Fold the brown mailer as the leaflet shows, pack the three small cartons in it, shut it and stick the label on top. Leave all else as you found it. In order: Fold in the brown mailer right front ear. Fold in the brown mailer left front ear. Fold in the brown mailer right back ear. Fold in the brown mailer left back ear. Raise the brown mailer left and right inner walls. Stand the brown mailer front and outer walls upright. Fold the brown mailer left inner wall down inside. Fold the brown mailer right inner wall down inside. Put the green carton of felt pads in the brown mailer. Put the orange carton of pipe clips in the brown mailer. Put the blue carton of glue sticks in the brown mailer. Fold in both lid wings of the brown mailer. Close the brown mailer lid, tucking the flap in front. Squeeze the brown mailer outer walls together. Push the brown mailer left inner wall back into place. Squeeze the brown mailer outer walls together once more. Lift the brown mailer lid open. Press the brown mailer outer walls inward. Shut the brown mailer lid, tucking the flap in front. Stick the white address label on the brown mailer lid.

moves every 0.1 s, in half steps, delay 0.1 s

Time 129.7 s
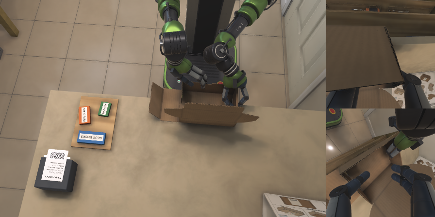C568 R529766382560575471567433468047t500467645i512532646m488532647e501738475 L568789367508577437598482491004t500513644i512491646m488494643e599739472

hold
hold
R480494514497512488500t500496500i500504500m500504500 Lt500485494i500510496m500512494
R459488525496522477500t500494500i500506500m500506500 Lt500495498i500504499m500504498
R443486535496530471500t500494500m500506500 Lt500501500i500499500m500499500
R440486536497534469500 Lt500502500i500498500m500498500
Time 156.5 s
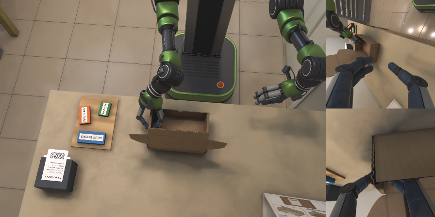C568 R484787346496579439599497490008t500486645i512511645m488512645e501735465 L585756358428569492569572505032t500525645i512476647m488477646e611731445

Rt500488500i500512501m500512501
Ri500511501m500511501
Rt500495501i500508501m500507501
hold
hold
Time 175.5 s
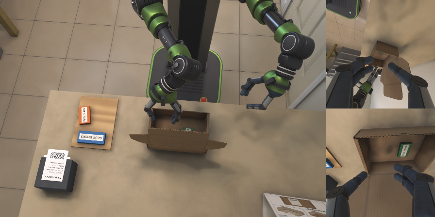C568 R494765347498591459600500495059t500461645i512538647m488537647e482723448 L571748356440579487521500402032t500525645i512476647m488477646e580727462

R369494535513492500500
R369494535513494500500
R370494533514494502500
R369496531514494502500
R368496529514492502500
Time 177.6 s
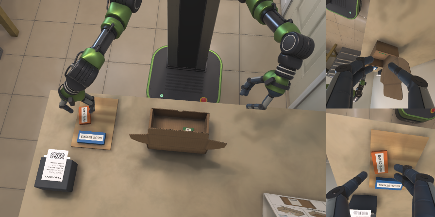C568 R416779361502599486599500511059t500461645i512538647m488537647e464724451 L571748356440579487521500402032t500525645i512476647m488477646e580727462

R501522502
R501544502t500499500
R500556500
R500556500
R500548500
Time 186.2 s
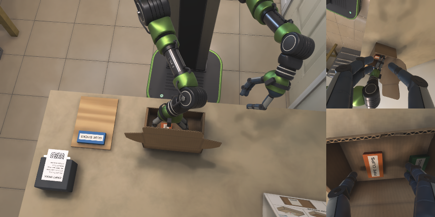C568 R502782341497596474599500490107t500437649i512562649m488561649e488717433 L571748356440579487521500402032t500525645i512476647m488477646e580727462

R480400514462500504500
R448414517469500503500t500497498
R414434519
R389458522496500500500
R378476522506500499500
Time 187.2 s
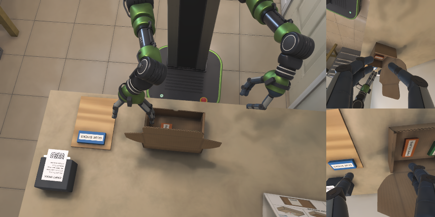C568 R467764347497594465600499490123t500429646i512569647m488569647e476724450 L571748356440579487521500402032t500525645i512476647m488477646e580727462

R371496482518502501500
R372496470518500501500
R377500461519500498500
R380508458517500499500
R391526459517500499500
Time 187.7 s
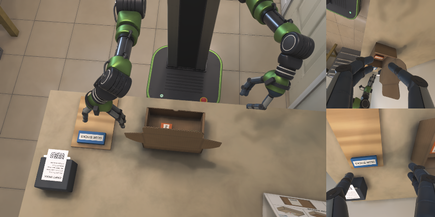C568 R441764342498598478599500490123t500429646i512569647m488569647e469721440 L571748356440579487521500402032t500525645i512476647m488477646e580727462

R411550468513500500500
R437568478509500500500
R465574490
R485560496
hold
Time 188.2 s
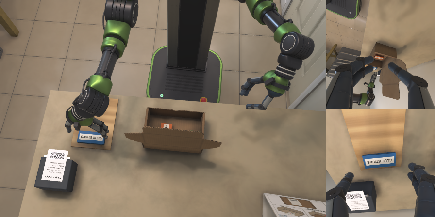C568 R425776336499599486600500490123t500429646i512569647m488569647e462715427 L570748356440579487521500402032t500525645i512476647m488477646e580727462

R499514503
hold
hold
hold
R501522502
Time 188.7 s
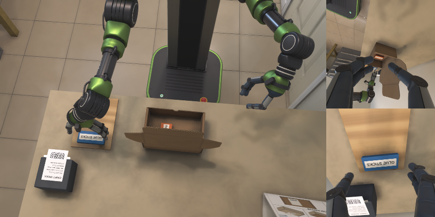C568 R425779337499599486599500490123t500429646i512569647m488569647e462715427 L571748357440579487521500402032t500525645i512476647m488477646e580727462

R502544504
R502558504
R502556504
R501548502
R499538503
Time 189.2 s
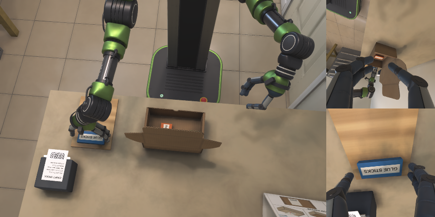C568 R425788337499599486599500490123t500429646i512569647m488569647e462714425 L571748356440579487521500402032t500525645i512476647m488477646e580727462

R499524503
R500512504
hold
hold
hold
hold
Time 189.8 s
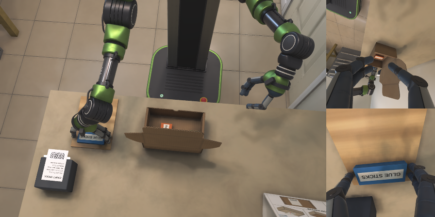C568 R425793337499599486599500490123t500429646i512569647m488569647e461714424 L571748357440579487521500402032t500525645i512476647m488477646e580727462

Rt500505500i500496500m500496500
hold
Rt500505500i500496500
Rt500504500i500495500m500497499
Rt500504500i500495500m500497499
Rt500504500i500494501m500496500
Rt500504500i500494501m500495500
Rt500504500i500494501m500495500
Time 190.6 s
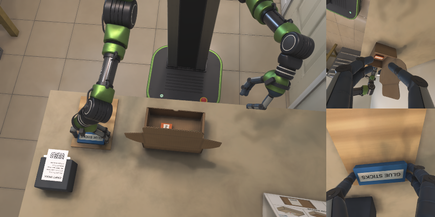C568 R425793337499599486599500490108t500438646i512565646m488562647e461714424 L571748356440579487521500402032t500525645i512476647m488477646e580727462

Rt500499500i500494500m500500501
Ri500494500m500501500
Ri500494500
Rt500503500i500497501m500498500
Rt500510501i500494502m500494501
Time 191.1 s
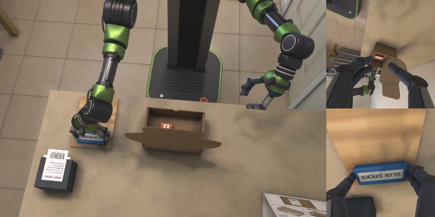C568 R425793337499599486599500490106t500438645i512561646m488562647e461713424 L571748356440579487521500402032t500525645i512476647m488477646e580727462

Rt500515501i500489502m500490501
Rt500515502i500487502m500489502
Rt500515501i500485501m500487501
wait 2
Ri500485502 L474508492496498491500t500495500i500506500m500504500
L448518482490498483500
L418528469485496472500t500495500i500506499m500504500
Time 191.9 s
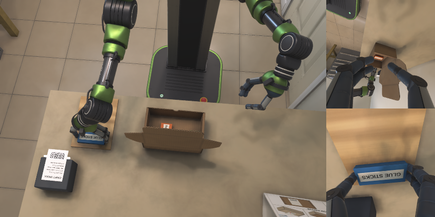C568 R425793337499599486599500490103t500441645i512560646m488561646e461713424 L569749356442580486522498402028t500523645i512479647m488478646e580727462

L401534461482496464500t500495500i500506499m500504500
L389538458479494459500t500495500i500504500m500504500
L383540456477496458500m500504500
L383542454475496459500t500497499i500502500m500502500
L383546454476496461500t500492497i500506498m500506498
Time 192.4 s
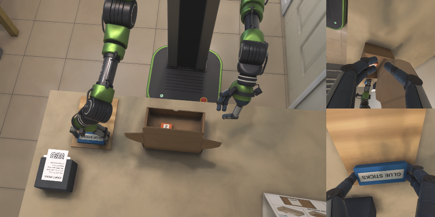C568 R425793337499599486599499490103t500441645i512561646m488561646e461713424 L548757347466590473522480404015t500516645i512485647m488484646e583727462

L390556456478496462500t500499500i500501500m500501500
L400568458479496463500t500502501i500499500
L419584462482496471500
L440592466486498478500t500502501
L462590474492498486500
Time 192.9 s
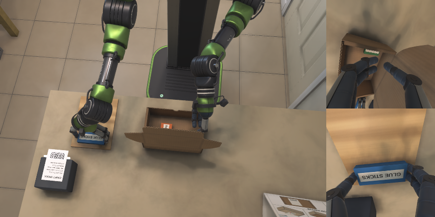C568 R425793337499599486599499490103t500441645i512561646m488561646e461714424 L528771337490591460517462409013t500516645i512486646m488486646e578727450

L477578479494500492500
L487564486
L494550492
L498538495
L500528496
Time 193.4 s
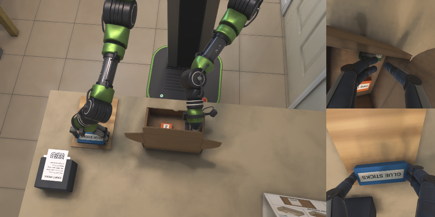C568 R425793337499599486599499490103t500441645i512561646m488561646e461714424 L523786333495590457515458411013t500516646i512486646m488485646e572726443

L500518496
hold
L501502502
Li500499501
hold
hold
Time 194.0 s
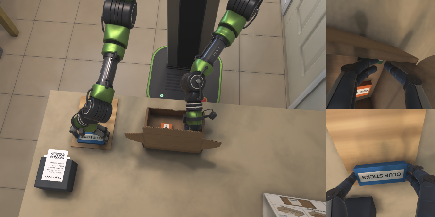C568 R425793337499599486599499490103t500441645i512561646m488561646e461714424 L523789332495590456515458411013t500516646i512487646m488485646e571725442

L495502502i500497502
L486502504
L476502506
L469502510i500495502
L463502510i500494502
L461500511i500493502
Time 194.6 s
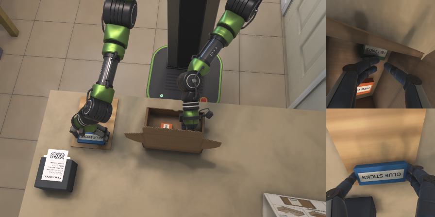C568 R425793337499599486599499490103t500441645i512561646m488561646e461714424 L518790334495590456515457411011t500516646i512489646m488485646e569725441

L463500510i500492503
L469500510i500492502
L481498506i500499500
L491498504i500502499
Li500503499
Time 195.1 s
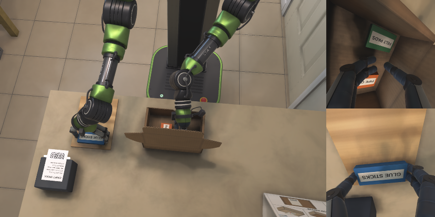C568 R425793337499599486599499490103t500441645i512561646m488561646e461714424 L513790335495590456515458411015t500516646i512482648m488485646e567724439

Li500503499
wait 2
L504486500499502498500t500495500i500505500m500504501
L511478500501504497500i500505500
L528480498504514494500t500494500i500505500m500505500
L547488496506524489500t500494500i500506500m500506500
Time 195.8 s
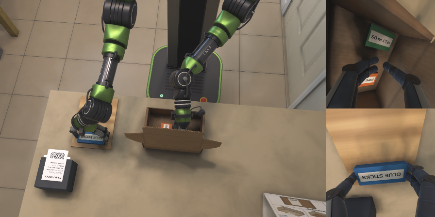C568 R425793337499599486599499490103t500441645i512561646m488561646e461714424 L513788335495590457514458411008t500513646i512488647m488488647e567724440

L557496496507528486500t500494500i500505500m500506500
L555500495507528486500i500505500m500506500
L544508495504522489500t500494497i500505498m500505498
L531512497503516492500t500487493i500510495m500510495
L519516498503510497500t500483491i500513494m500513494
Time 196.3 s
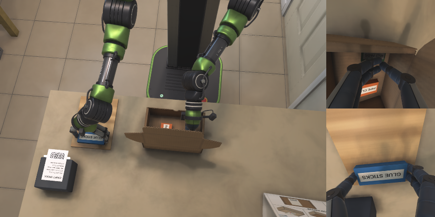C568 R425793337499599486599499490103t500441645i512561646m488561646e461714424 L523788334496592462495462408000t500505645i512495647m488495647e572726443

L509518500t500485492m500512494
L500514504t500493497i500507498m500506498
L492506506t500500501i500501500m500501500
L482500508t500501501i500500499m500499500
L476500511t500501500i500499500
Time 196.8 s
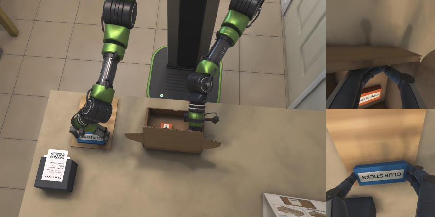C568 R425793337499599486599499490103t500441645i512561646m488561646e461714424 L524791334496593463490463408000t500503644i512497646m488497646e573726443

L472500511
L470500511t500499499i500501500m500501500
L472500511
L476500511
L484500507
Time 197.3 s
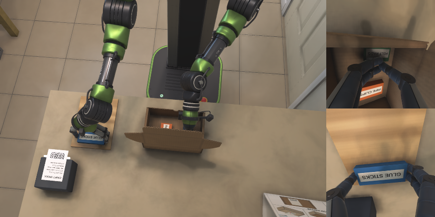C568 R425793337499599486599499490103t500441645i512561646m488561646e461714424 L519791336496593463490463408000t500504645i512496646m488496646e571725442

hold
hold
hold
hold
R501480502 L502484504t500501500i500498501m500500499
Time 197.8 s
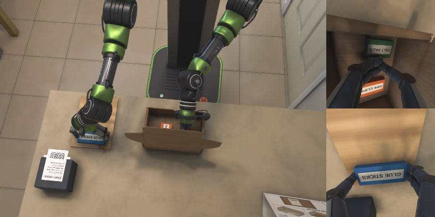C568 R425793337499599486599499490103t500441645i512561646m488561646e461714424 L517791336496593463490463408000t500504645i512497646m488496646e571725442

R502458504 L503464507t500509500i500490501m500492500
R507428506i500487502m500487502 L509436511501500502500t500518501i500482501m500483501
R516406510496500502500 L516416517502500504500t500519501i500481500m500482501
R531390519494500501500 L531400519503498507500i500487500m500487500
R548388529492500501500 L547392521506498513500
